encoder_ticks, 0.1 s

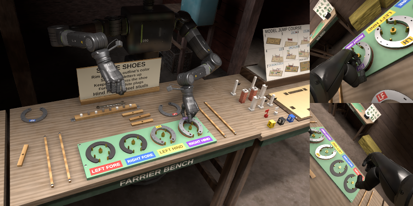R joints 100 68 -86 93 91 -66 6, 518 -359 301, 0 0 -100, 94 34 0, 19, tips 17 23 107, 17 71 108, 6 44 74, -10 40 66, -21 39 59. L joints 55 19 -71 91 29 -82 66, 505 31 36, -10 -1 -99, -99 -1 10, 8, tips 18 -31 107, 18 -63 109, 6 -45 63, -10 -43 56, -22 -42 51. Torso joints 379. Base. Camera 1401 -616 920, -72 37 -59, 40 91 7
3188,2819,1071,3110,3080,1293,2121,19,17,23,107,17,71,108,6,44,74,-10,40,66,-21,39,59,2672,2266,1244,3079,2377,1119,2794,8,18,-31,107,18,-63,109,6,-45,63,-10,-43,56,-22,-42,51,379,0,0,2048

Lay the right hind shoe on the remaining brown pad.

3187,2820,1071,3110,3079,1294,2121,19,16,23,107,17,71,107,6,43,73,-10,40,66,-21,39,59,2648,2276,1217,3105,2295,1144,2835,0,21,-55,94,24,-37,87,6,-45,63,-10,-43,56,-22,-42,51,380,0,0,2048
